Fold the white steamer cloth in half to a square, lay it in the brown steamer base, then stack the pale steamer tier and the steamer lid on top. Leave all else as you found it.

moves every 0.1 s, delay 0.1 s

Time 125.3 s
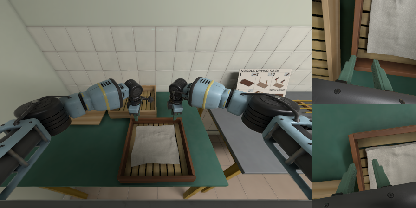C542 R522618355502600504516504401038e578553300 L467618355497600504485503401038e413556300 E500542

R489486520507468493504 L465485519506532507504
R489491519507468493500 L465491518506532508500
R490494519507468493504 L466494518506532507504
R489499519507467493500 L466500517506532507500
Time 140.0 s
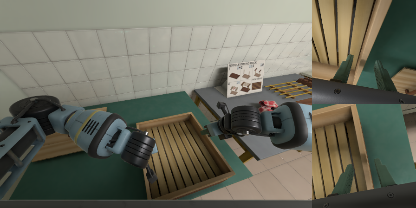C542 R559607321490591540596499527045e631543262 L480609299491591539404502472045e412554299 E500542

R511482503 L463483515501474495503e467488489
R514491504 L456493517502469494500
R515495504 L454498518502467493500
R515498503 L454501519501466493500
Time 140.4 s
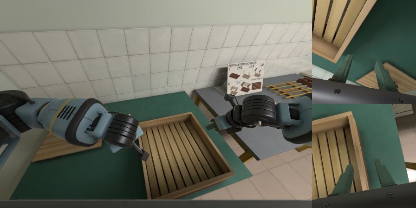C542 R564600322490591540596499527045e633539258 L464603306483592536422510438048e399547295 E500542

R514498503 L454500519502466493500
R515498503 L455501518502466494500
R515498503 L455501518502466494504
R515498503 L455500518502467494500
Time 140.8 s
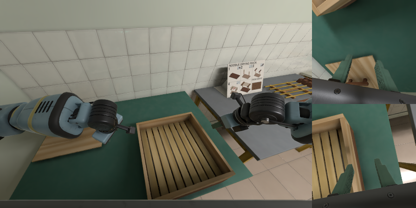C542 R570599323490591540596499527045e636540253 L444603314477593527466518408048e382549285 E500542

R515498503 L454500518502467493500e475498477
R515498503 L455500518502467493500e478497478
R515498503 L456500518502467493500e482499480
R515497503 L456500518502467494500e485499482
